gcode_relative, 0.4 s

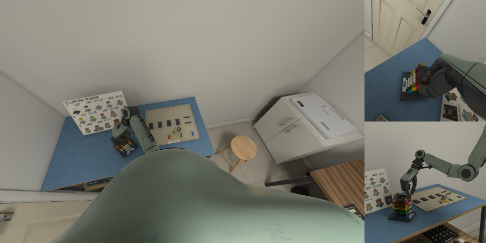R 517 302 159, 0 0 -100, -13 99 0, 4, tips 19 39 149, 21 72 150, 8 52 89, -13 48 79. Base. Camera 98 -13 941, 52 -11 -85, -20 -98 0

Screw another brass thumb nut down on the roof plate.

G91 G1 X-0.1 Y0.5 Z-0.4 A0.1 B0.0 C-34.0 S0.4
M100 (thumb) 1.7 8.8 -2.5
M100 (index) 0.9 -6.6 -2.6
M100 (middle) 0.0 -0.7 -5.3
M100 (ring) 0.0 0.1 -4.0
